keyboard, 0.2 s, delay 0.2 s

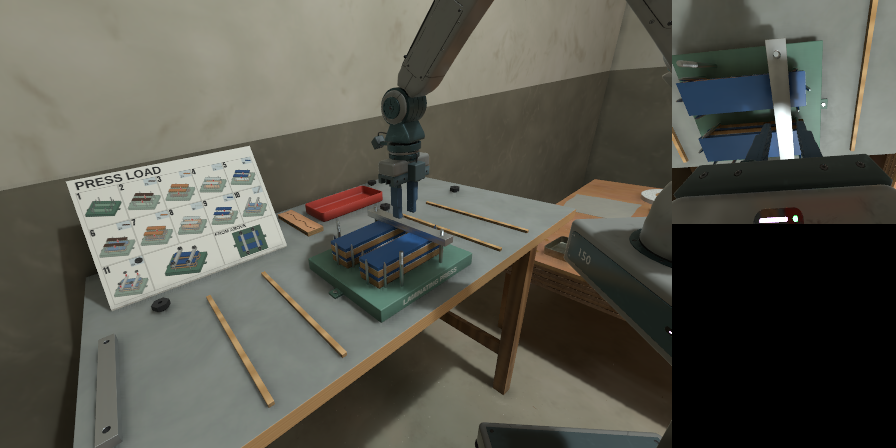R 129 279 652, 0 100 -1, 81 0 59, 36. Base. Camera 404, -4 42 91, 99 10 0

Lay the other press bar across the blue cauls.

> d1 r4
